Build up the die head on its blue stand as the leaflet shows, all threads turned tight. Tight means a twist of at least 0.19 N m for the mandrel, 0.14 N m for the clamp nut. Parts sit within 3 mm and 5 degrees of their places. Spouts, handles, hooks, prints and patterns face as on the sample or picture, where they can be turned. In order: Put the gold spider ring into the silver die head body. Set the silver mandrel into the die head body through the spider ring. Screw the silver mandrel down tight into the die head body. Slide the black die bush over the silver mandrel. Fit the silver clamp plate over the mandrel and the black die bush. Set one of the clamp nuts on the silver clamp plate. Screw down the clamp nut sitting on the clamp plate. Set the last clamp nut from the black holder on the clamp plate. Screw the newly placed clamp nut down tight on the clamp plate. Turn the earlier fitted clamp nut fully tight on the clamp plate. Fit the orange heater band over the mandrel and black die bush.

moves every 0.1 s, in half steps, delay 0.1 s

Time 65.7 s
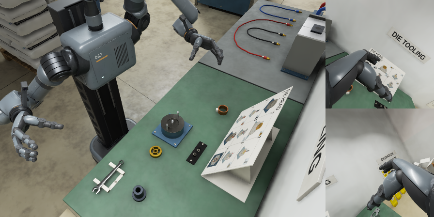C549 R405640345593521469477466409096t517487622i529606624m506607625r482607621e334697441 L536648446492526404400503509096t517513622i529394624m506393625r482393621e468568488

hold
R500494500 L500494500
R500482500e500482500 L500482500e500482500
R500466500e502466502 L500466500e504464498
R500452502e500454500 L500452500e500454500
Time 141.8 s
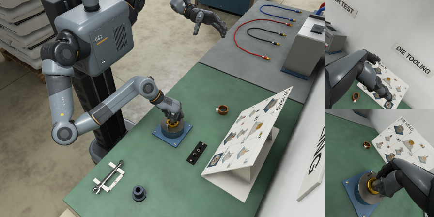C549 R501705413500600500597500476015t515532623i525563624m506565624r487540559e399681380 L540628463506526404400503495096t517513622i529394623m506393625r482393621e467548495

R502500500500594500500e563536567
R502500500500596500500t507534484r500501499
R502500500500574500500t507531486i499484495m500483493
R498500500500538500500t509533485i499485494m500482492r500502499
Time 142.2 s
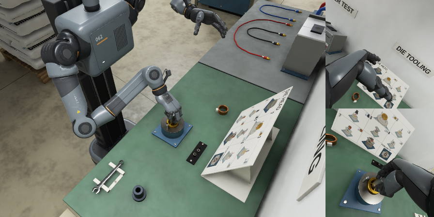C549 R502705414500600500559500420015t513532622i525562624m506565624r487541557e412690395 L540628463506526404400503495096t517513622i529394623m506393625r482393621e467548495

Rt513534484i499485494m500480491 L496498498
Rm500479491
Rt514534484
Rt507518494i499492497m500489496
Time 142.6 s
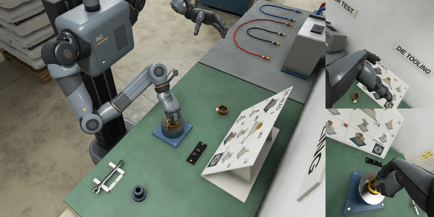C549 R502705414500600500546500411015t511532622i525561624m506566624r486543556e415691400 L540628463506526404400503495096t517513622i529394623m506393625r482393621e467548495

Rt499500500i500499500m500499500
Rt500499500i500501500m500501500
Rt500499500i500501500m500501500
Rt500499500i500501500m500502500
R498500502t500498500i500502500m500502500 L498500502
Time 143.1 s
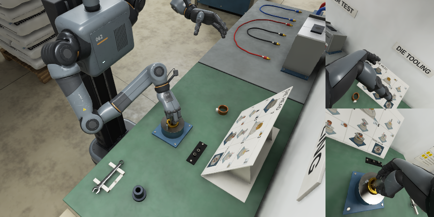C549 R502705413500600499545500411020t510530622i525564624m506568625r486543556e415691400 L540628463506526404400503495096t517513622i529394623m506393625r482393621e467548495

Rt503492500i501506500m500506500r500498504
Rt504493501i501507500m500504500r500499505
Rt505495501i501506500m500501500r500499505
Ri500501500m500498500r500499505
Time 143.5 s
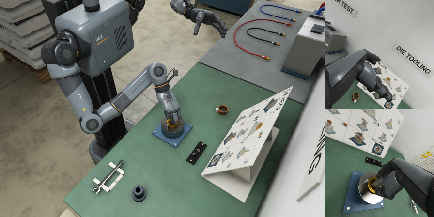C549 R501705414500600500545500411032t514523623i526571624m506573625r487542560e415691400 L540628463506526404400503495096t517513622i529394623m506393625r482393621e467548495

Rr500499505
Rt501500500r500499504
hold
hold
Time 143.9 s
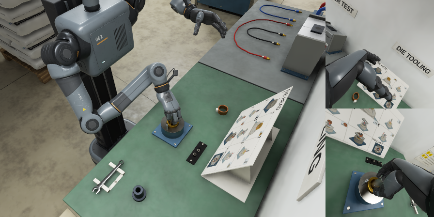C549 R501705414500600500545500411032t516522623i526571624m506571625r487541565e415691400 L540628463506526404400503495096t517513622i529394623m506393625r482393621e467548495

R500486500500500498500r500500501
R500470500503502494500
R500448498503504490500e502514536
R495434491503506486500t500497500i500503500m500503500e499526570
